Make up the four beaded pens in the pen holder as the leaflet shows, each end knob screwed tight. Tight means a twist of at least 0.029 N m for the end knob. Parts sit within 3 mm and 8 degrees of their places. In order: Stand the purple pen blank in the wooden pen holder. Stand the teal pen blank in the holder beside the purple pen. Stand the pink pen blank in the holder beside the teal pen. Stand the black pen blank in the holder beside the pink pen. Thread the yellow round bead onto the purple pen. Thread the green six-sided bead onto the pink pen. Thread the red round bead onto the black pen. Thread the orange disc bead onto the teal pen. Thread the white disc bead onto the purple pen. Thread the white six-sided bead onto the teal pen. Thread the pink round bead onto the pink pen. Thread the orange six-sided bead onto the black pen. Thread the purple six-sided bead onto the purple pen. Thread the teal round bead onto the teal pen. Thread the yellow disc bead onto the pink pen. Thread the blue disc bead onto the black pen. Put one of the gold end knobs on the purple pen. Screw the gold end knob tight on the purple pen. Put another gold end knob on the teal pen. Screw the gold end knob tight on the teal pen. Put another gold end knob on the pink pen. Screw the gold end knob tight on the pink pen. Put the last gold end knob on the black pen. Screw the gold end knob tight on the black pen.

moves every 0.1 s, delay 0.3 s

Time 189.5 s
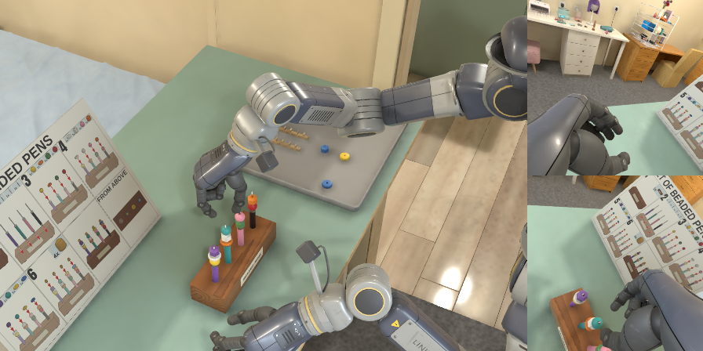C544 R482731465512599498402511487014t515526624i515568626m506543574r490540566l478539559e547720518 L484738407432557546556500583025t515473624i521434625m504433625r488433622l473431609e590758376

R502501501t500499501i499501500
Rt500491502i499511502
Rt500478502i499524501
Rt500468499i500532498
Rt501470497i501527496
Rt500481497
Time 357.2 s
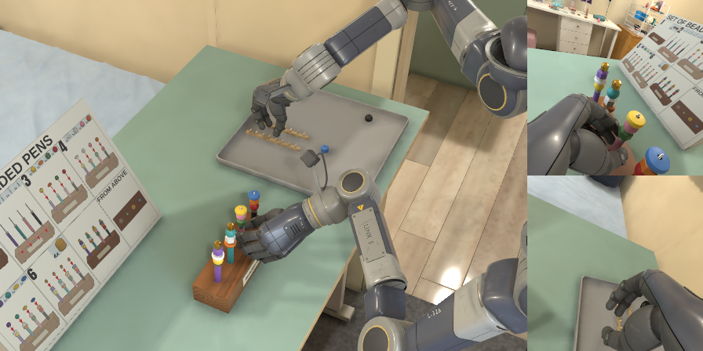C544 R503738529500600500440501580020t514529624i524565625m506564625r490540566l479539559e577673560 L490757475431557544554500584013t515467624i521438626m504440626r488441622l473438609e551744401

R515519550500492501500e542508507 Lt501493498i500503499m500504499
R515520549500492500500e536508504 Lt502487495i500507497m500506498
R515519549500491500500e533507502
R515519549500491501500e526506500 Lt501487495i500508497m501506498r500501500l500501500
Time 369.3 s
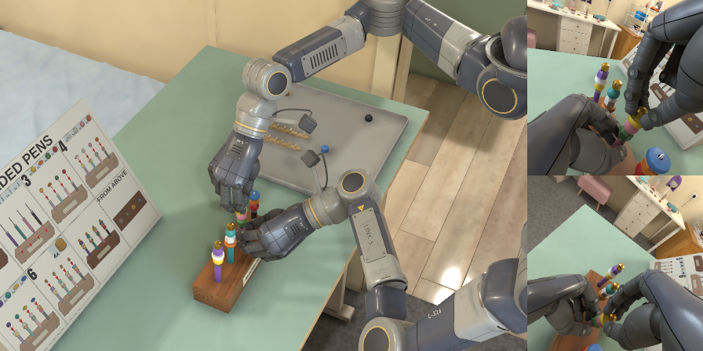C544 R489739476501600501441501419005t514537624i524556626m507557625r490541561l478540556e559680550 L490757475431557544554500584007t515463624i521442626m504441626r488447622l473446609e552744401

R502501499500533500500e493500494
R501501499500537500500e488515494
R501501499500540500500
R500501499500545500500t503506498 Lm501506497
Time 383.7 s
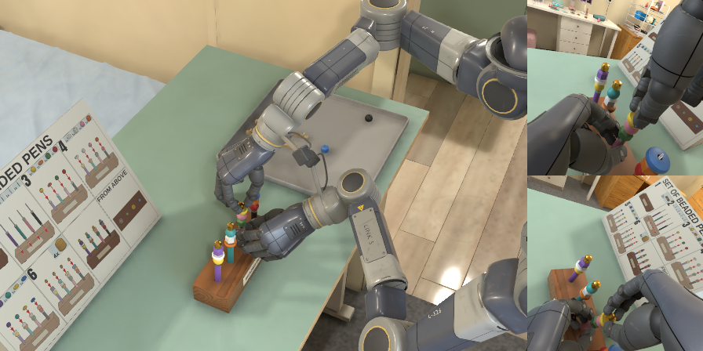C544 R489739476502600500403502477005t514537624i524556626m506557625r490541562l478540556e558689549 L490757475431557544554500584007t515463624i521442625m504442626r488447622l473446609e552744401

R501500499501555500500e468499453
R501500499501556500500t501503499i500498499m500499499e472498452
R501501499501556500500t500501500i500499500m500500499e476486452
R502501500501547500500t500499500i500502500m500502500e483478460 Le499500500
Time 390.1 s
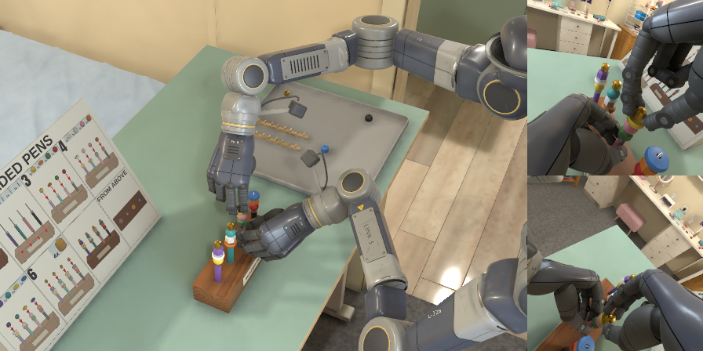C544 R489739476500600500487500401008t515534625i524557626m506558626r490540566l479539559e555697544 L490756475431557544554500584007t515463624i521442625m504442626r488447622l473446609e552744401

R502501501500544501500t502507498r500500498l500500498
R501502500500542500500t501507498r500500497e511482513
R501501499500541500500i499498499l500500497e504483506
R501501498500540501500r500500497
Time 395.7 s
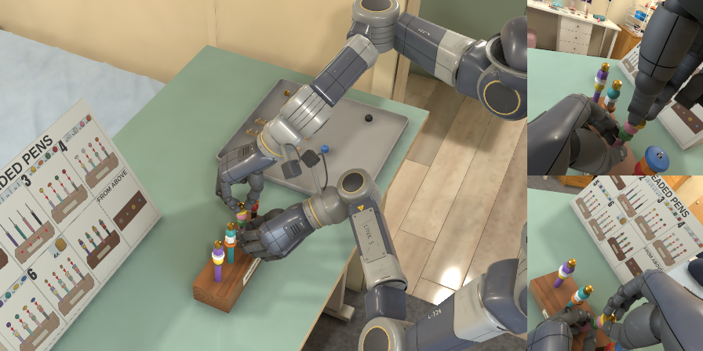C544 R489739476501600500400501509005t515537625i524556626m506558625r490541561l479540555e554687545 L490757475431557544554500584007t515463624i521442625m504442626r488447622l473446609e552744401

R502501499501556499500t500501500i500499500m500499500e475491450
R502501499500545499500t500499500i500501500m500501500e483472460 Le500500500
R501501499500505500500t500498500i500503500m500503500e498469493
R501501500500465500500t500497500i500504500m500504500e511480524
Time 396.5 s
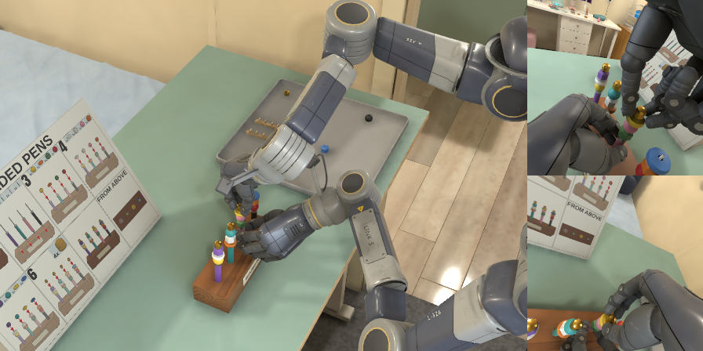C544 R489740476500600500433500575012t515533625i524559626m506561625r490541561l479540555e539677523 L490757474431557544554500584007t515463624i521442625m504442626r488447622l473446609e552744401

R501500499499450501500r500500502l500500502
R501499499499455501500r500500502
R501499499499458500500r500500502e519507519
R500499499499461501500l500499501
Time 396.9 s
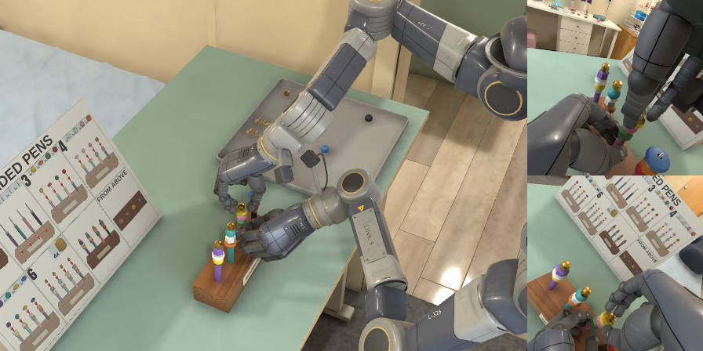C544 R489740476501600501400501503017t515531624i524563626m506563625r490541564l479540557e551678542 L490757475431557544554500584007t515463624i521442625m504442626r488447622l473446609e552745401

R499499499499462501500
R500500499499462501500
R500499499499461501500e496531495
R500500499500460501500i500498499m500499500e489541485
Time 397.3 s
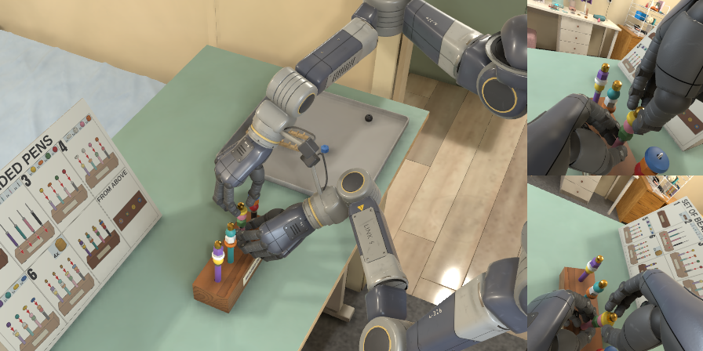C544 R489740476501600501413501451017t515531624i524563626m506563625r490540566l478540559e559681550 L490756475431557544554500584007t515463624i521442625m504442626r488447622l473446609e552744401

R500501499500457500500t500504500i500494499m500495500
R501502499500452500500i500494500
R501500499m500495500
R501500499501512500500t500504500i500495500m501500500
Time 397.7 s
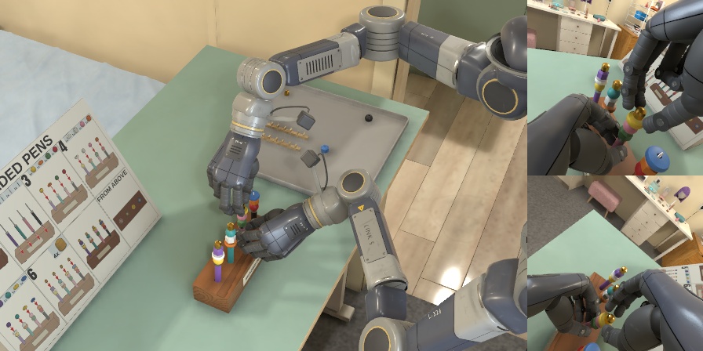C544 R489739476500600500462500408016t515531624i524562625m506562625r490540566l478539559e558695548 L490756475431557544554500584007t515463624i521442625m504442626r488447622l473446609e552745401

R502500500501541500500t500499500i500494500m500501500
R503500501500547501500t500501500i500499500m500498500e521491523
R502500500500545501500t501503499i499498499m499496499r500500499l501500499
R501501499500542500500t501505499i499498499m500495499r500500497l501500498
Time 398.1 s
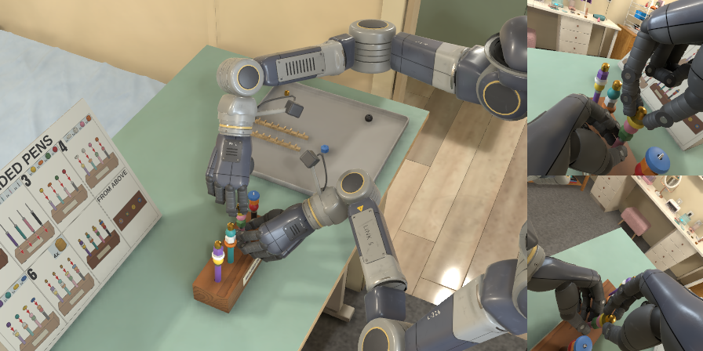C544 R489739476501600501475501403008t515534624i524556626m507559626r490540566l478539559e554698543 L490757475431557544554500584007t515463624i521442625m504442626r488447622l473446609e552744401

R501501498500541500500i499497499l501500497e500488502
R501501499500542500500r500500497
R501501499500544500500t500504499r500501498l500501498
R501501499501546500500r500501498
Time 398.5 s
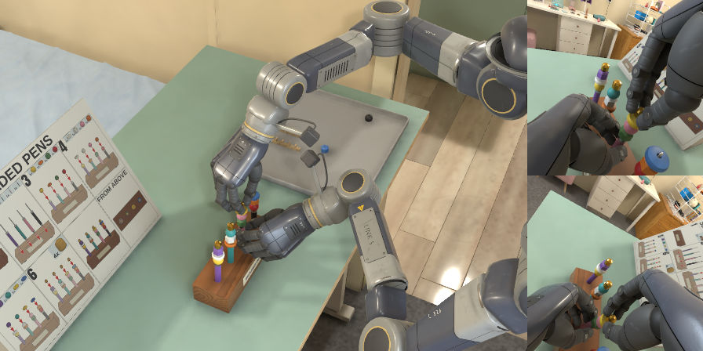C544 R489739476501600500426501433007t515535624i524555626m506559626r490540565l479539558e561693551 L490757475431557544554500584007t515463624i521442625m504442626r488447622l473446609e552744401

R501501499501549500500e472493472
R501501499500553500500
R501501499500556500500e467497456
R501501499500556500500m499497498
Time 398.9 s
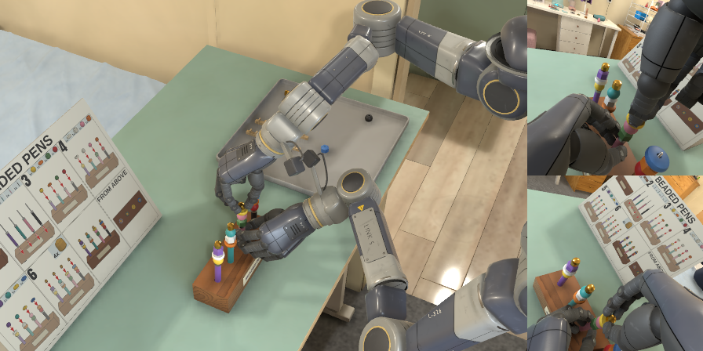C544 R489739476501600500400501501007t515535624i524555626m507558626r490541561l479540555e555690546 L490757475431557544554500584007t515463624i521442625m504442626r488447622l473446609e552744401

R501501499501556499500t500502500i500499500m500498500e474489452
R502502499501554499500t500499500i500501500m500501500e478473453
R501500498501522500500t500498500i500502500m500502500e491463477
R501500499500478500500t500497500i500504500m500503500e507468514 Lt502486495i500509496
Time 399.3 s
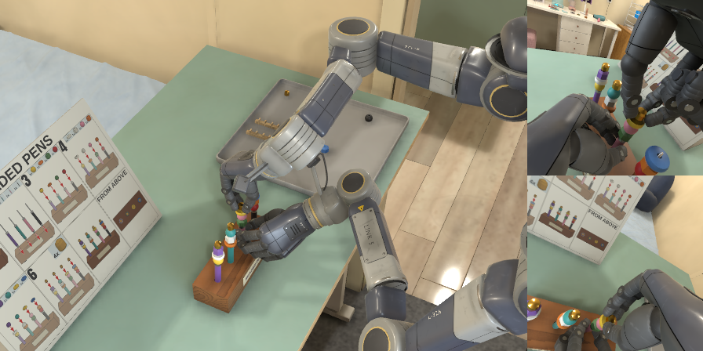C544 R489739476500600499433501575006t515535624i524554626m506558626r490541561l479540555e542690529 L490757475431557544554500584007t515463624i521442625m504442626r488447622l473446609e552745401

R502500502500452500500t500496500i500505500m500505500 Lt502487496
R502500502500444500500
R502500501499443500500i500504500r500500501
R501500499499444500500t500501500i500503500r500500502l500500502e533501547
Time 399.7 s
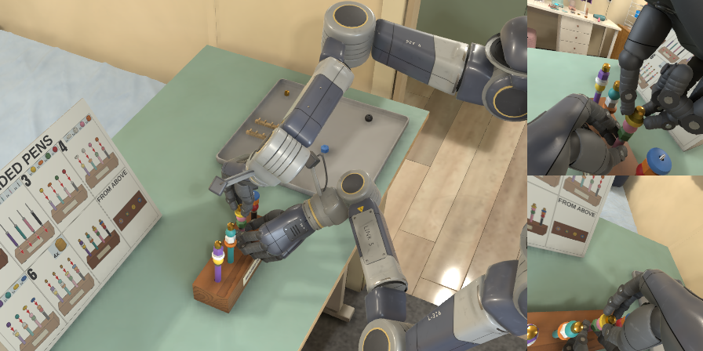C544 R489739475501600500440500580012t515532625i524557626m507560626r490541561l479540555e538677521 L490757474431557544554500584006t515463624i521442625m504442626r488447622l473446609e552744401

R501500498499448501500m500499499r500499503
R501500499499453501500r500499503e526504528
R501500499499457501500r500500502l500500502
R500499500499460501500r500500502
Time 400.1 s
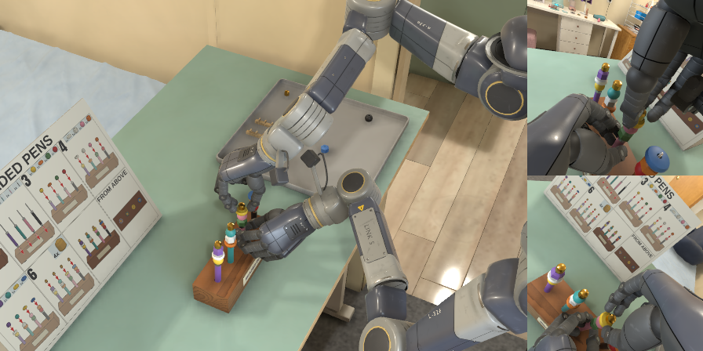C544 R489740476502600501400502510017t515530625i524562626m507564626r490541562l479540556e550676540 L490756475431557544554500584006t515463624i522442625m504442626r488447622l473446609e552744401

R499499499499462501500
R499499499499462501500l500499501
R500499499499462501500
R501499499500461501500e492536490
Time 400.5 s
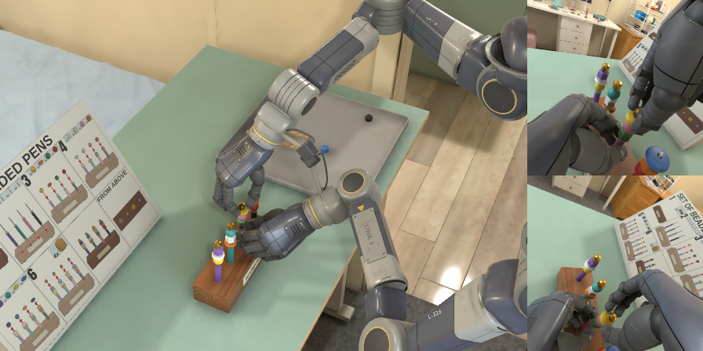C544 R489740476501600501414501449016t515531625i524562626m507563625r490540565l478540559e559679550 L490756475431557544554500584006t515463624i522442625m504442626r488447622l473446609e552745401

R501500499500458500500t500506500i500494500m500495500e485539480
R501502499500453500500l501500500
R501502499500459500500i500493500m500495500
R501501499500496500500t500501500i500493500m500499500
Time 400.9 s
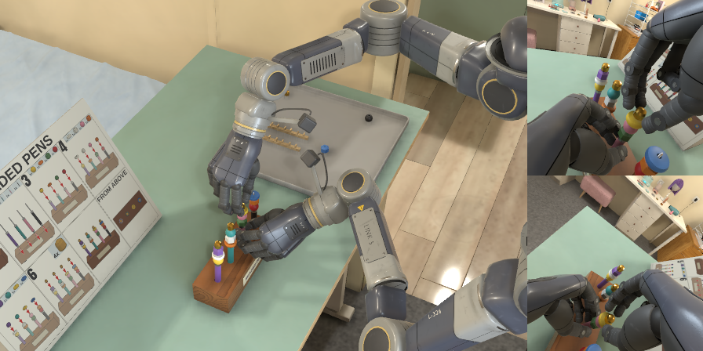C544 R489739476500600500456500410016t515531625i524562626m507563625r490540566l478539559e559692549 L490756475431557544554500584006t515463624i522442625m504442626r488447622l473446609e552745401

R501501499501533500500t500503499i499497499m500498499e517497519
R502500501501546501500t501507498i499498498m499497498r500500498l500500499 Lt502486495
R502500500500545501500r500500497l500500497e517483520
R501500499500543501500
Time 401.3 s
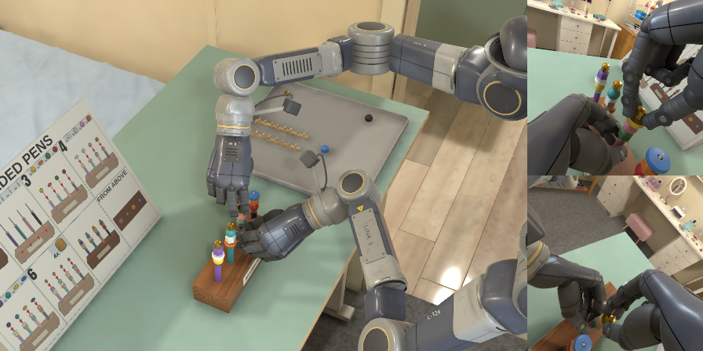C544 R489739476501600500489500401008t515535625i525556627m507559626r490540566l479539559e553699542 L490757475431557544554500584007t515464624i522443625m504442626r488447622l473446609e552744401

R501500498500541500500t502505499r500500497e503486505 Lt502487496
R501500498500540500500
R501501498500541500500i499497499r499501498l500501498
R501501498500543500500
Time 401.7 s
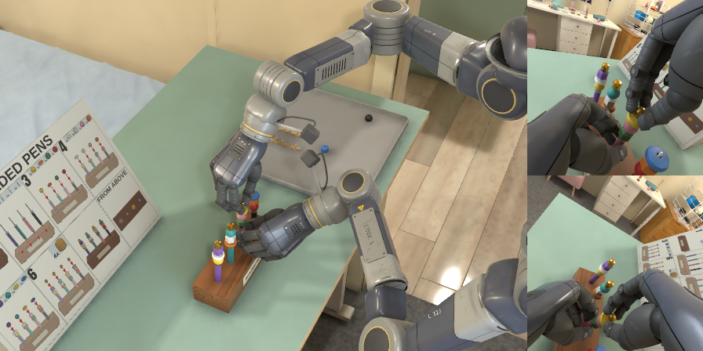C544 R489739476500600501430501429006t514536624i524556625m506559625r490540563l479540557e560693551 L490757475431557544554500584006t516463624i522442625m504441626r488447622l473446609e552745401

R501500498500546500500
R501500498500550500500e470493468
R500501498501554500500
R500501499501556500500
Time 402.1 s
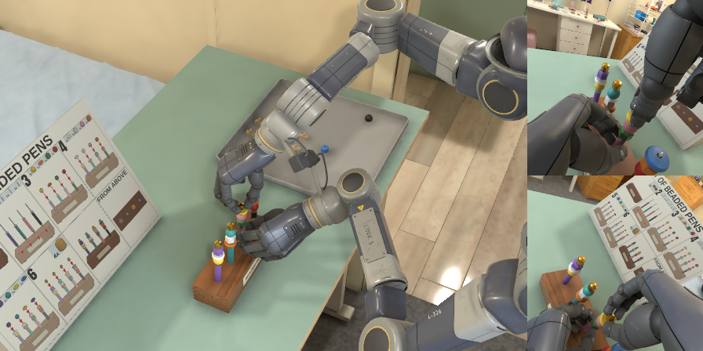C544 R489739476501600500400501491006t515536625i524556625m506559625r490541561l478540555e557689548 L490756475431557544554500584007t516463624i522442625m504441626r488447622l473446609e552745401

R501501499501556499500t501503499i500498500m500499500e471500450
R502501499501556499500t500501500i500499500m500500501e475481451
R502501499501551499500t500499500i500501500m500501500e481472456 Le499499500
R502500499500531500500t500498500i500503500m500503500
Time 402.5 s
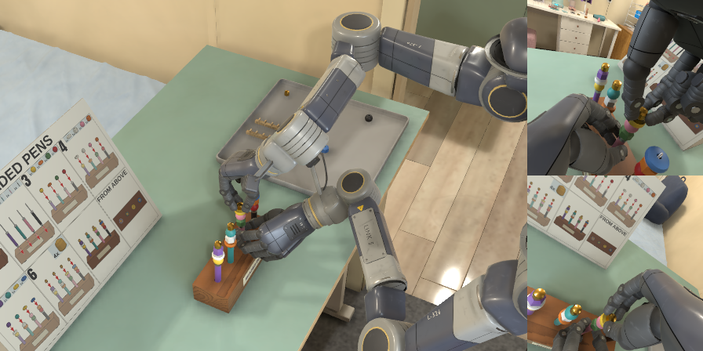C544 R489739476500600499424500565005t515536625i524556625m506557624r490541561l478541555e544689532 L490756475431557544554500584007t516463624i522442625m504442626r488447622l473446609e551745401

Rt501497500i500504500m500504500e497494491
Rt501497500i500504500
Rt500497500m500501500
Ri500502500r500500501l500500501
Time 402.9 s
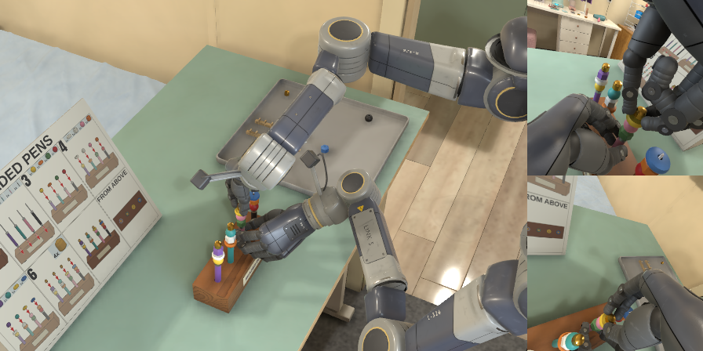C544 R489739475500600500473500596009t514534625i524558626m506559625r490541561l478541555e536682516 L490756475431557544554500584007t516463624i522442625m504442626r488447622l473445609e552745401

Rt500499500r500500502l500499502
Ri500501500m500501501r500499503l501498503
R500500499r500499503l501499503e499492496
R500500499501486500500r500500502e503484506
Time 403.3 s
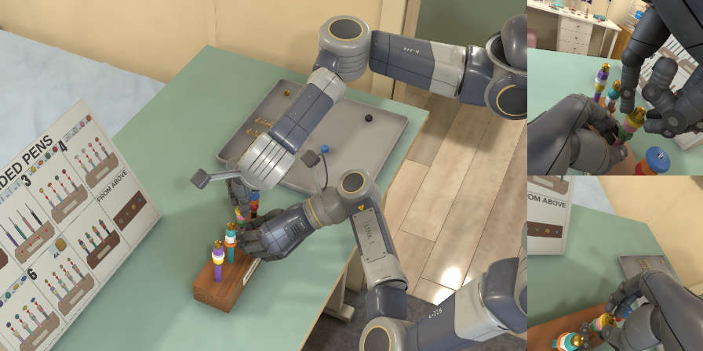C544 R489739476500600500473500596015t514531625i524561625m506561625r490541561l478541555e536682516 L490756475431557544554500584006t516463624i522442625m504442626r488447622l473446609e552744401

R501500500501463500500r500500502l500500502e511481526
R502500501500449500500
R502501501500445500500
R502500500499444500500
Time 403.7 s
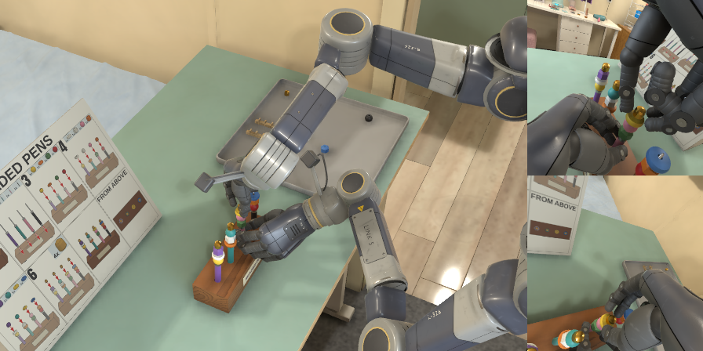C544 R488739475500600500458500591016t515531625i524562625m506562626r490540565l479539559e536678516 L490756475431557544554500584006t516463624i522442625m504442626r488447622l473446609e552744401

R501500500499444500500e532501546
R501500500500448501500
R501500499500454501500
R501500499499458500500e520506520
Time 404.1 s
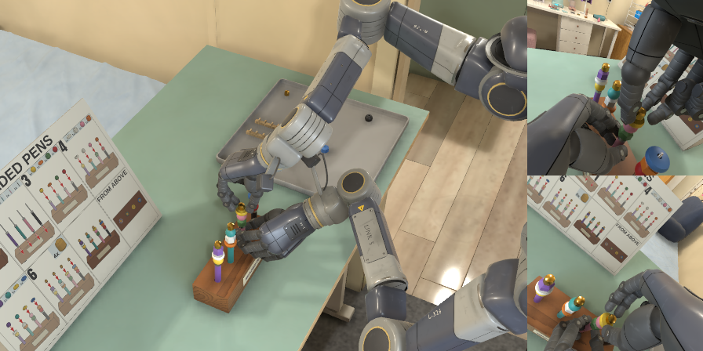C544 R489739476501600500405501531016t515531625i524562625m506562626r490540566l478539560e546675535 L490756475431557544554500584006t516463624i522442625m504442626r488447622l473446609e552744401

R500500500499461500500
R499499500499463501500
R499500499499464500500
R500500499499463500500
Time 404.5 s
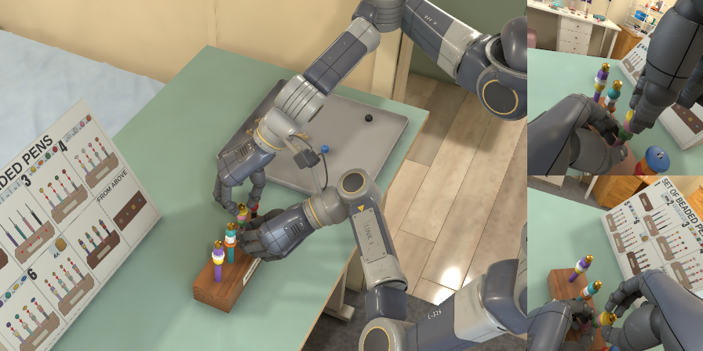C544 R489740476501600501407501463016t515531625i524562625m506562626r490540566l478539560e557677548 L490757475431557544554500584006t516463624i522442625m504442626r488447622l473446609e552745401

R500500498499461500500e493536492
R501501499500459501500t500506500i500495500m501495500e487541483
R501502500501454501500t500507500m501494500
R501502499501455500500t500507500i500494500m500494500 Lt501486495
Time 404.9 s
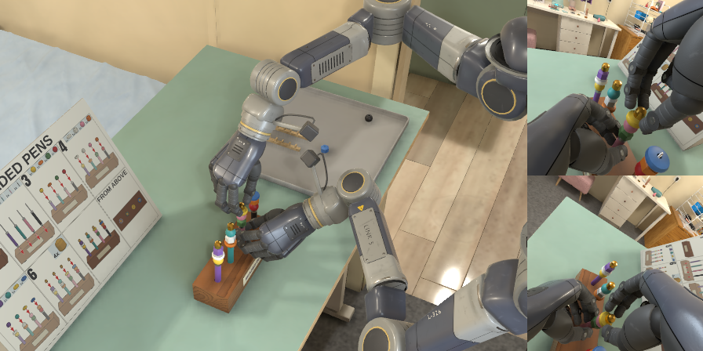C544 R489739476500600500434500425016t515531625i524562625m506562626r490540566l478539560e560686551 L490756475431557544554500584006t516463624i522442625m504442626r488447622l473446609e552745401

R501501498500487500500t500502499i499494500m500499499
R501501499500527500500t500504498i499498499m500497498e514497516
R502500501501545500500t501507498i499498499m500496498r500500499l501500498 Lt501484494
R503500501500545501500t502508498i500500499r500500497l501500497 Lt501486495
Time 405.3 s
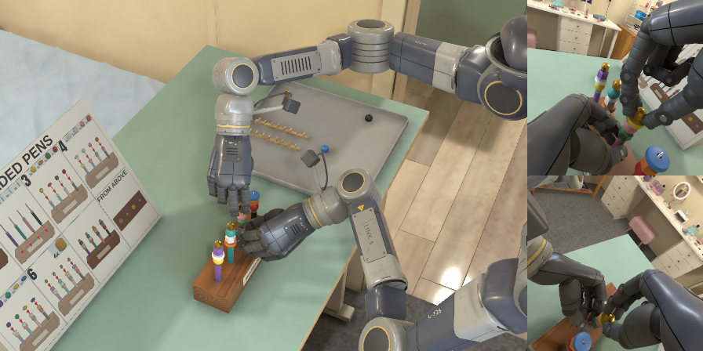C544 R489739476500600500496500400008t515535625i524557626m506558627r490540566l478539560e552698542 L490757475431557544554500584006t516463624i522442625m504442626r488447622l473446609e552744401

R501500499500542501500
R501501498500540500500i500498499r500500497l500501498 Lt502487496
R501501498500540500500
R501501498500541500500
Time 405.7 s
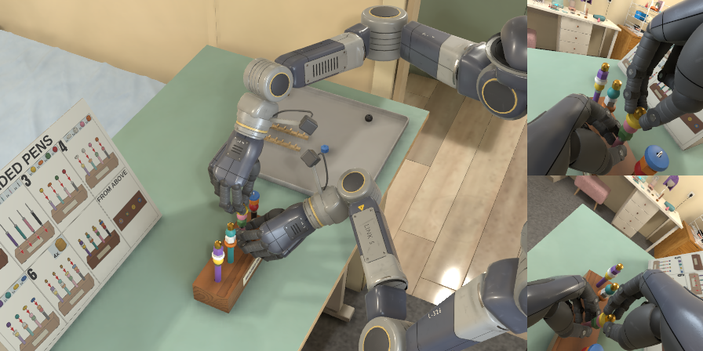C544 R489739476500600500439500421007t514536625i524557626m507559626r490540564l479539558e559695549 L490756475431557544554500584006t515463624i522442625m504441626r488447622l473446609e552744401

R501500498500543500500t501506498i499498499r500501499l500500499
R501500499500544500500
R501500498500548500500
R500501498500553500500e467498461
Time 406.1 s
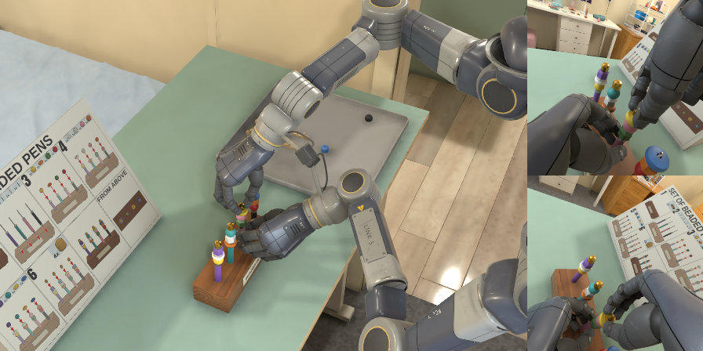C544 R489739476500600500407500462006t514536625i524557625m507559626r490540562l479540556e559689550 L490757475431557544554500584006t515463624i522442625m504441626r488447622l473446609e552744401

R500501498500556500500
R501500499501557499500t502505499m499496498e469499450
R502501499501556498500t501502499i500499500m500498499e473487449
R502501498501553499500t500499500i500501500m500502500e479472452 Le499499500
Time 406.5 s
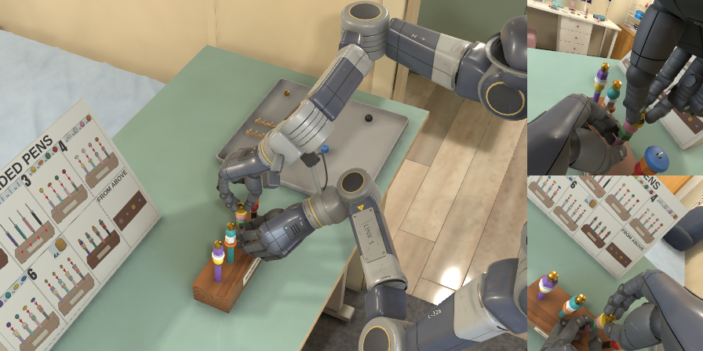C544 R489739476500600499405500533007t514536624i524556625m507559626r490541561l478540555e548688539 L490756475431557544554500584006t515463624i522442625m504441626r488447622l473446609e552744401

R501499498500519500500t500498500i500502500m501504501e493461478
R501499499500475500500t501497500i500503500m500505501e508467514
R503500502500451499500t501496500i500504500m500505500
R503501502500445499500i500503500
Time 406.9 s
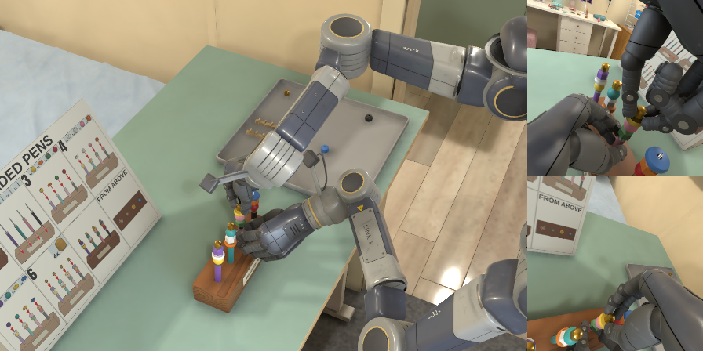C544 R489740475500600500463500593008t513535624i524557625m507558626r490541561l478540555e537682519 L490757475431557544554500584006t515463624i522442625m504441626r488447622l473446609e552744401

R501501501500444500500i500501500
R501500499500444500500t501499500i500501500r500500502l500500502
R501500498499448500500t501500500m500499500e530504537
R501500499499454500500r500499503
